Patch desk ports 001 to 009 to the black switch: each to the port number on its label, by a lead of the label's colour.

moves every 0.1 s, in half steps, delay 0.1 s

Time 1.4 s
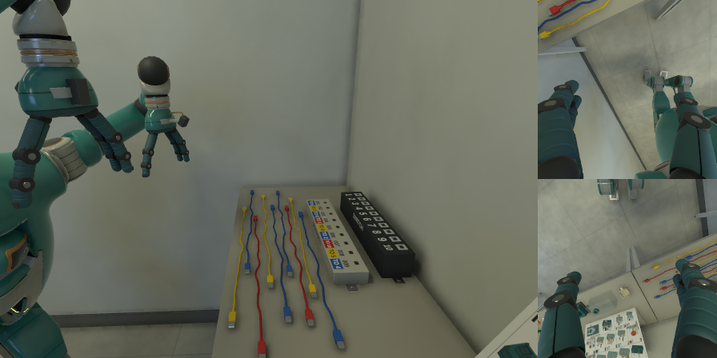C519 R434532349500600500537500593126t500425646i512574647m488574647e387496294 L431554442500600500464500407126t500575645i512426647m488426647e399525503

hold
B502501503
B508503512
B516506525
B523509538
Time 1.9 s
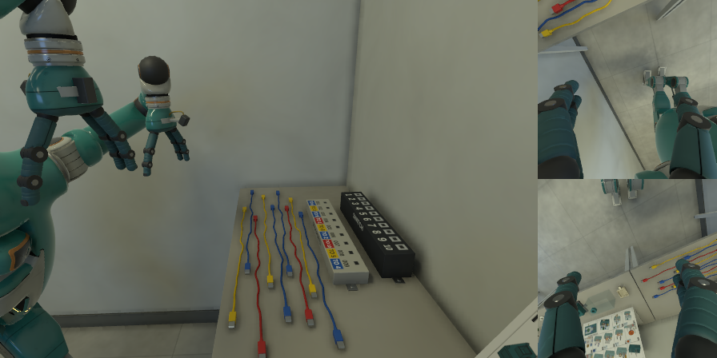C519 R436532351500600500534500594126t500425646i512574647m488574647e389496295 L431554445500600501466501406126t500575645i512426647m488426647e398525503

B530512549
B536515558
B540517565
B544518572
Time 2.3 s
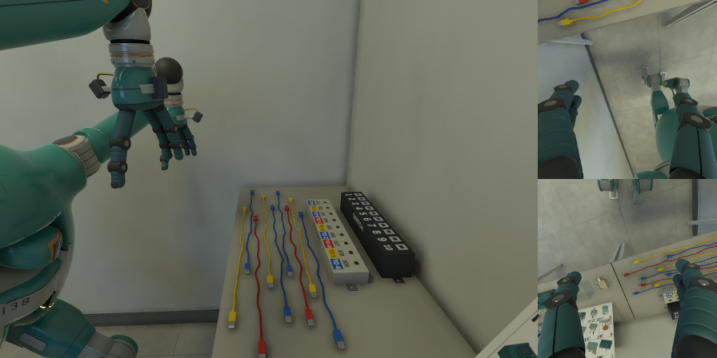C519 R458532372500600500517500599126t500425646i512574647m488574647e423496309 L436554463500600501483501401126t500575645i512426647m488426647e392525515

B546519576
B547520577
B547521576
B545520574
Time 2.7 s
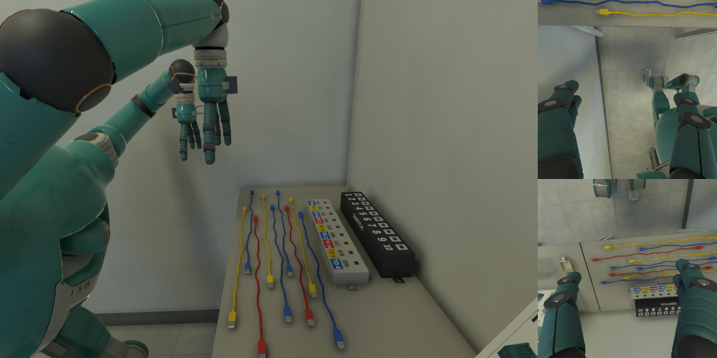C519 R477532399500600500497500600126t500425646i512574647m488574647e451496327 L437554483500600501504501400126t500575645i512426647m488426647e385525525

B542518569
B538516563
B533514554
B527511544
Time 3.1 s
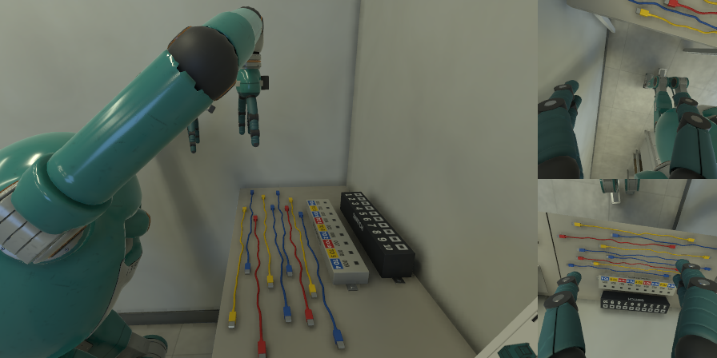C519 R491533433500600500475500597126t500425646i512574647m488574647e484496361 L433554507500600500525500403126t500575645i512426647m488426647e371525536

B520508533
B512504521
B505501508
hold
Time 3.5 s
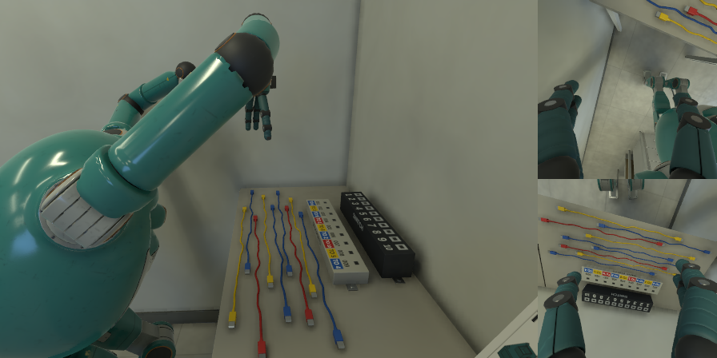C519 R494533444500600500468500595126t500425646i512574647m488574647e492496371 L431554514500600500532500405126t500575645i512426647m488426647e367525539

hold
hold
hold
hold
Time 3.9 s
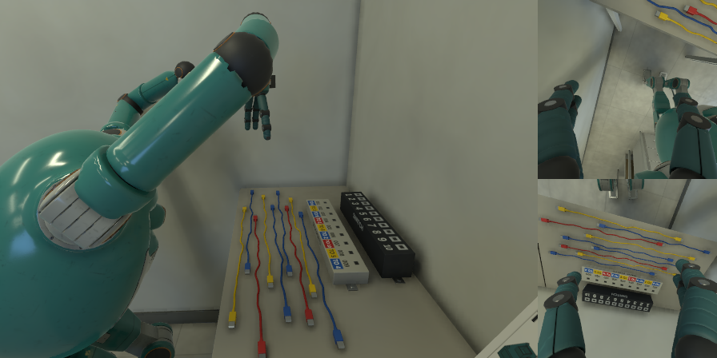C519 R493532443500600500468500595126t500425646i512574647m488574647e492496371 L431554513500600500532500405126t500575645i512426647m488426647e367525538

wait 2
L501502499
hold
L501504499
L503504497e506506503
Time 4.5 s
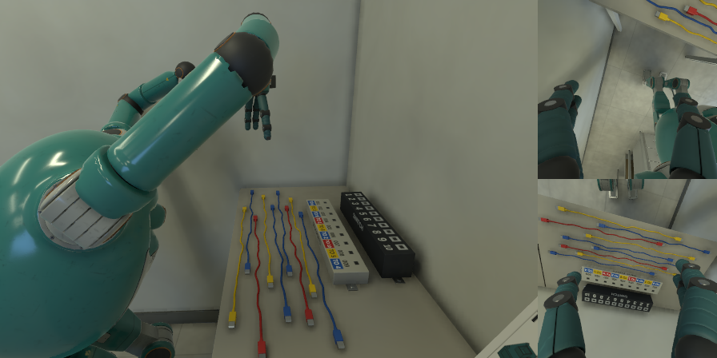C519 R493532443500600500468500595126t500425646i512574647m488574647e492496371 L431554513500600500532500405126t500575645i512426647m488426647e368525539

L503504497e507508504
L506504497e508510506
L506506497497500500500
L504508496
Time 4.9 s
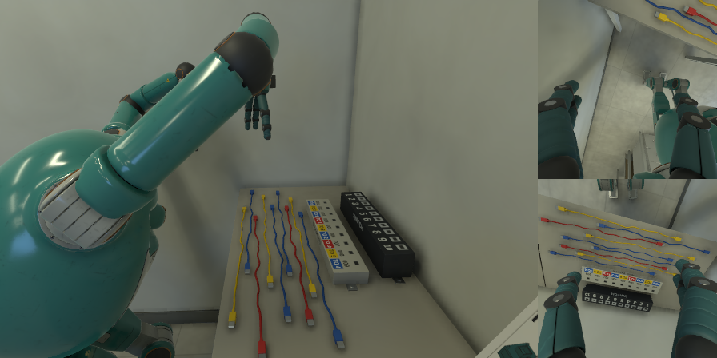C519 R493532443500600500468500595126t500425646i512574647m488574647e492496371 L432555512500600500532500405126t500575645i512426647m488426647e369527539

L504506496500498500500e508506503
L507506496e513508505
L509508495e513508505
L509508495e511504503
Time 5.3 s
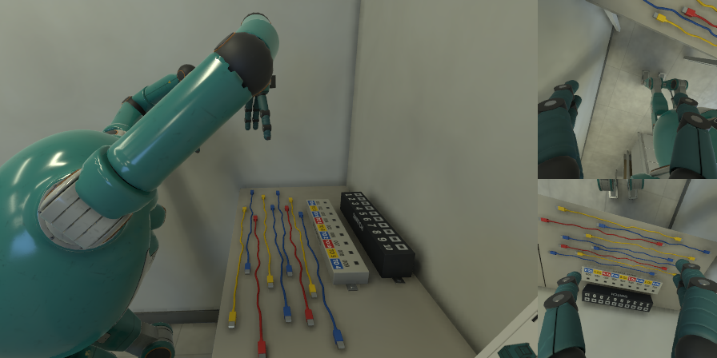C519 R493532443500600500468500595126t500425646i512574647m488574647e492496371 L433557511500600500533500406126t500575645i512426647m488426647e371528540

L509508495e513502502
L509508495e514506503
L510506493501498501500e517502503
L510506493503498500500e517502503
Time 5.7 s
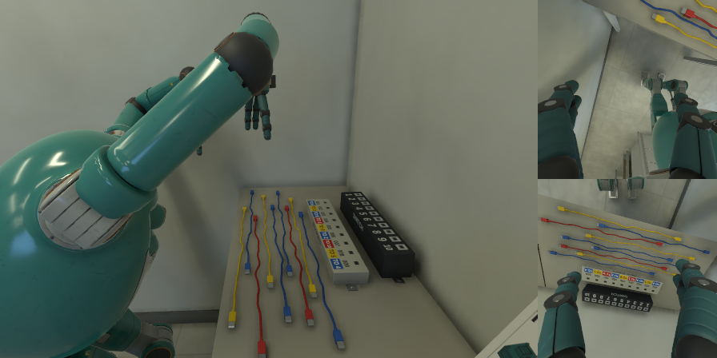C519 R493532443500600500468500595126t500425646i512574647m488574647e492496371 L435559510500600500533500406126t500575645i512426647m488426647e373529541

L510506493e515502502
L510506493503500500500e515500502
L510506493504498502500e517496501
L512504495506498500500e517494501
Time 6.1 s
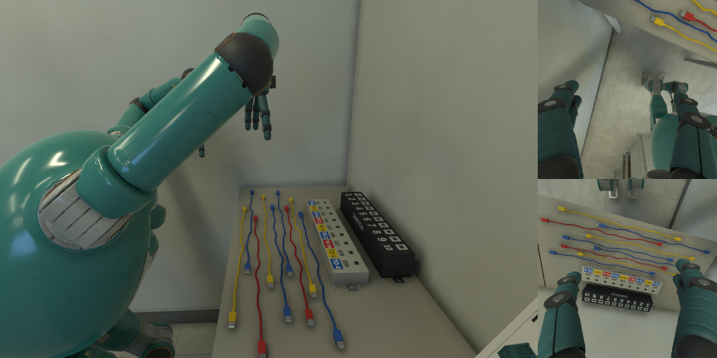C519 R493532443500600500468500595126t500425646i512574647m488574647e492496371 L437560509499600502534502406126t500575645i512426647m488426647e377529541

L512504495506498500500e516492499
L510502496506496500500e516492499
L509502497506496500500e516492499
L510500499507496499500e513490499
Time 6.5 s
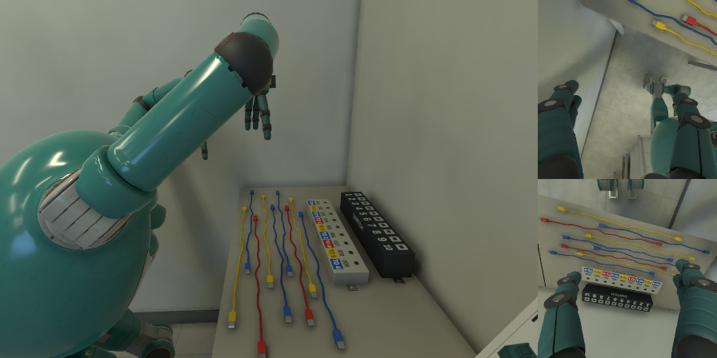C519 R493532443500600500468500595126t500425646i512574647m488574647e492496371 L439561508498600506536506407126t500575645i512426647m488426647e381528541

L510498499507494499500
L508498500508492500500
L507496502510492499500
L507496504509492497500
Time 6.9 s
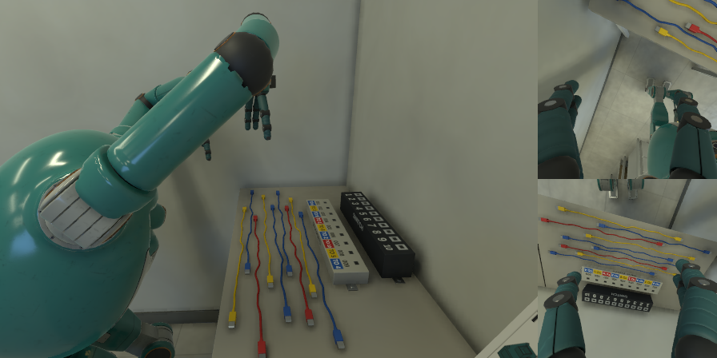C519 R493532443500600500468500595126t500425646i512574647m488574647e492496371 L442560508498599512541512409126t500575645i512426647m488426647e384524540

L505494506509490497500e500484492
L503492509509490497500e497480491
L502488511510488496500e493476490
L501488513512484495500e490476490
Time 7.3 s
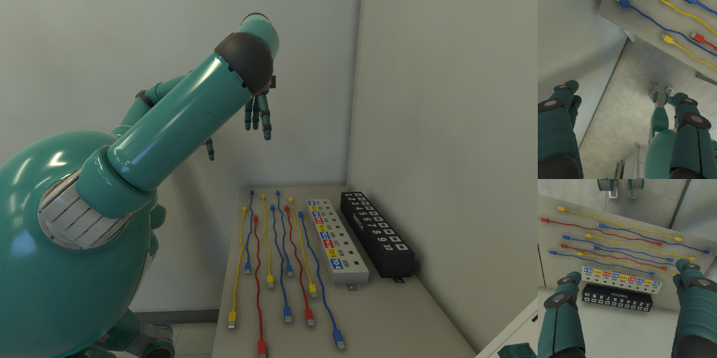C519 R493532443500600500468500595126t500425646i512574647m488574647e492496371 L443559509499598517545516412126t500575645i512426647m488426647e384522539

L500490514510484496500e492482491
L498490515509486495500e489486491
L497488517507484493500e483486491
L495486515507484493500e482484489
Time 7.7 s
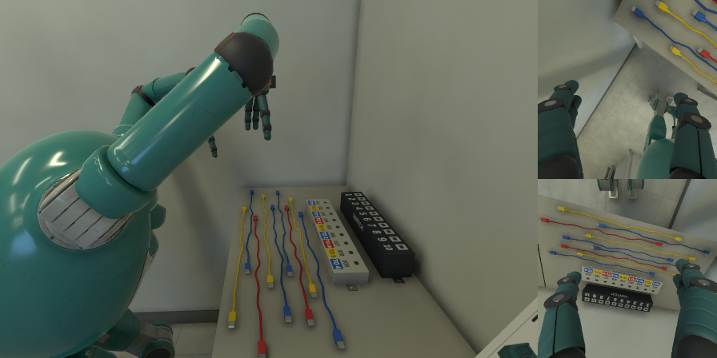C519 R493532443500600500468500595126t500425646i512574647m488574647e492496371 L443557512500597525555521419126t500575645i512426647m488426647e382518537

L492488515506484495500e481486491
L491488517504482493500e478490491
L489490518504482493500e476494492
L488490519502482493500e475498493
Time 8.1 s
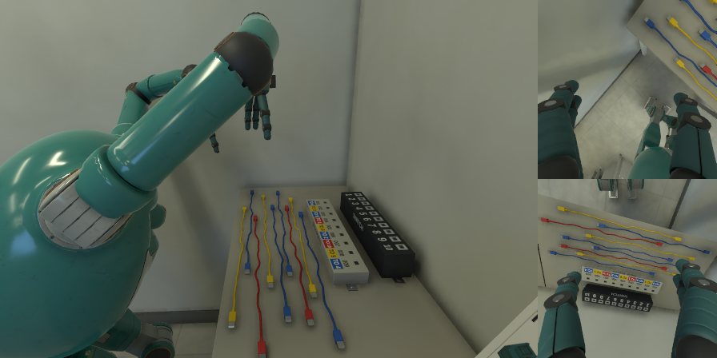C519 R493532443500600500468500595126t500425646i512574647m488574647e492496371 L441554516501596529568521429126t500575645i512426647m488426647e376515535

L488490519502482493500e472498493
L487492518500482492500e472502493
L484496518500480492500e470506495
L484496518497482491500e472510496
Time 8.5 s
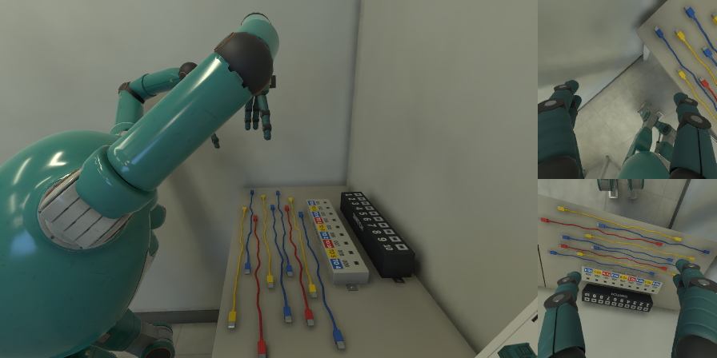C519 R493532443500600500468500595126t500425646i512574647m488574647e492496371 L438552520503595530578517440126t500575645i512426647m488426647e370516534

L485498516496482493500e473512498
L485500514496484493500e476514498
L487502512495484491500e476516498
L485502511495484491500e476520501
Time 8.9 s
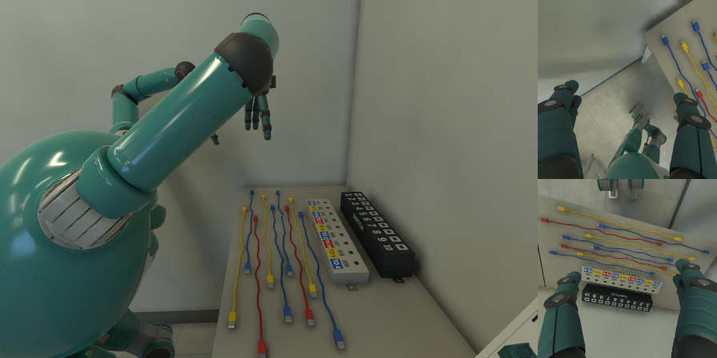C519 R493532443500600500468500595126t500425646i512574647m488574647e492496371 L435552523505596528585511449126t500575645i512426647m488426647e366518533

L487504509493486493500e479522501
L488506508493486493500e479522501
L490508507493486493500e480524502
L491510505490488493500e483524502
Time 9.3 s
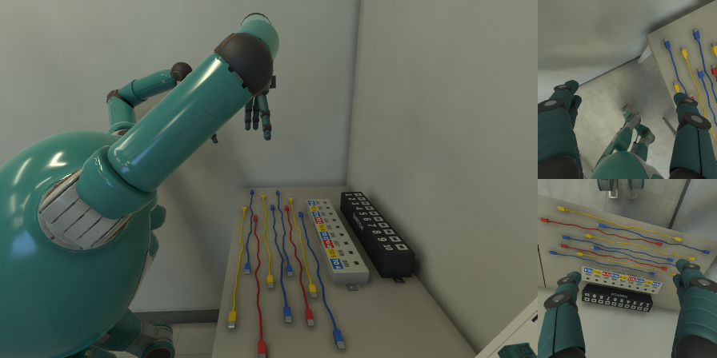C519 R493532443500600500468500595126t500425646i512574647m488574647e492496371 L432553525508597524591503458126t500575645i512426647m488426647e361522533

L491512505490490493500e484526501
L493510504490492493500e487526501
L496512501492492494500e491526503
L497512500490492495500e493526504
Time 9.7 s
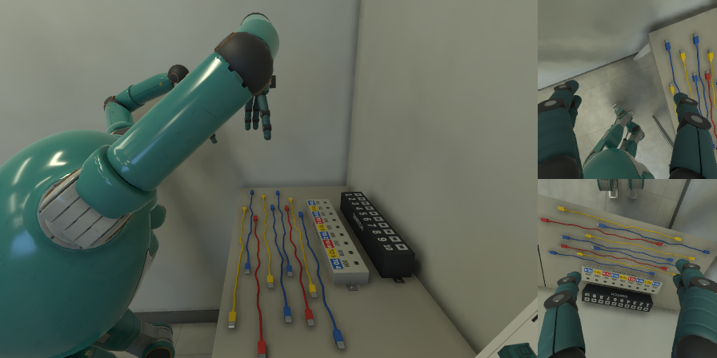C519 R493532443500600500468500595126t500425646i512574647m488574647e492496371 L430555526512598518594495466126t500575645i512426647m488426647e357528533

L499512499490494495500e493526504
L499510499492494494500e494524503
L500512497492494494500e494524503
L500512497492496497500e497520503
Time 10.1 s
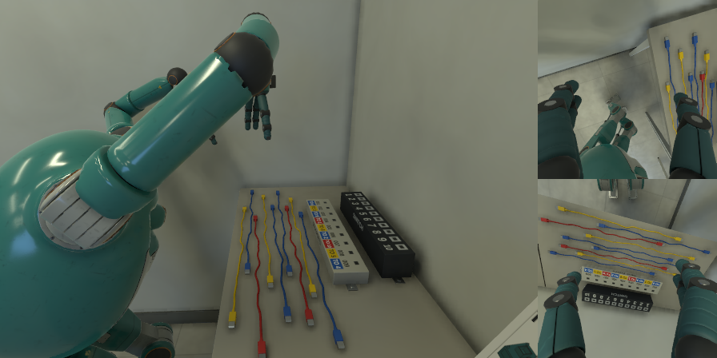C519 R493532443500600500468500595126t500425646i512574647m488574647e492496371 L430558526515598512595489471126t500575645i512426647m488426647e356533534

L502510496492496497500e500518503
L502510496493496496500e500522503
L502508496494498497500e500518503
L502508496494498497500e499516501
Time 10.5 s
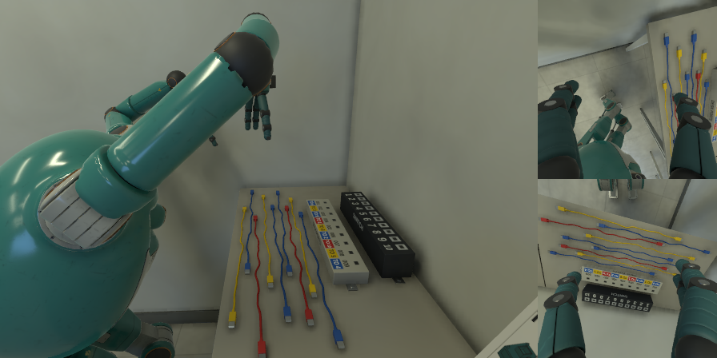C519 R493532443500600500468500595126t500425646i512574647m488574647e492496371 L430560525518598507596484475126t500575645i512426647m488426647e355538534

L503508497494498497500e501514501
L503506497496500498500e503512503
L500504497496500498500e501512501
L500504497
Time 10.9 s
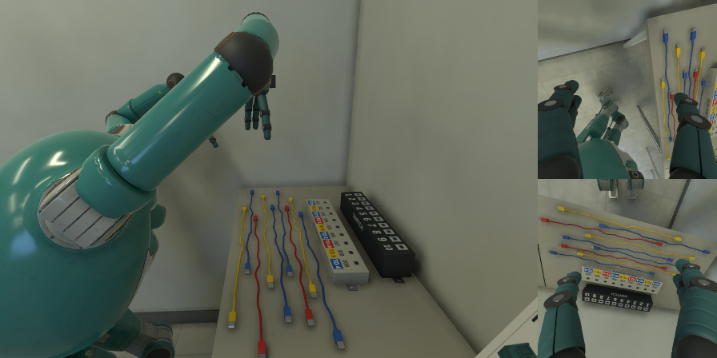C519 R493532443500600500468500595126t500425646i512574647m488574647e492496371 L431562524520598503595482476126t500575645i512426647m488426647e355541535

L501502499
L501502499497500500500
hold
L500500500500500500500
